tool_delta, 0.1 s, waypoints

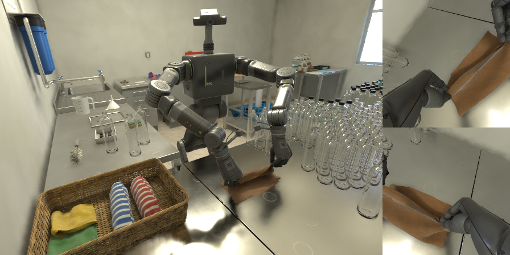R 160 543 720, 12 89 44, 44 35 -83, 0, tips 15 44 125, 22 52 126, 2 48 126, -12 47 121, -28 49 110. L 358 532 812, -9 93 34, -24 -36 90, 0, tips 16 -45 124, 22 -53 126, 7 -49 127, -13 -47 121, -28 -49 110. Base. Camera 604, -2 38 93, 100 4 0

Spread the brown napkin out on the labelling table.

R493524511503500502501t505534484i497478490m503491495r500500500l500500500 L496474521497500499501t502472485i497522490m497509494r500500500l500499500 B500500500
